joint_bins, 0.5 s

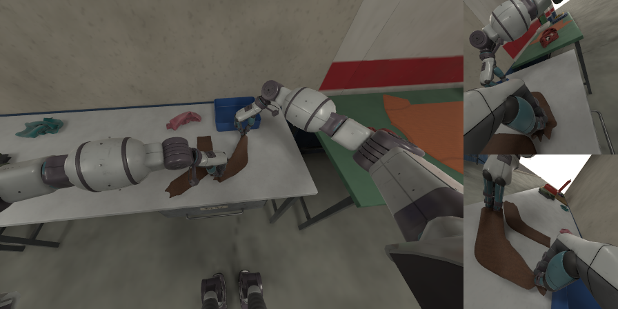R joints 71 38 -62 80 93 -67 -57, 738 -129 876, 0 1 -100, 8 100 1, 0, tips 22 49 154, 31 64 155, 7 61 154. L joints 78 50 -91 126 46 -47 25, 493 19 877, 1 -2 -100, -50 87 -2, 0, tips 19 -53 153, 30 -60 154, 4 -64 155. Torso joints 522. Base. Head -6 54. Camera 156 -7 1485, 58 -6 -81, -10 -100 0

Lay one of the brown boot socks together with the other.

135 114 121 126 123 129 137 0 128 128 128 128 128 128 128 128 128 130 149 128 135 133 136 122 0 128 128 128 128 128 128 128 128 128 128 128 128 128 128 128
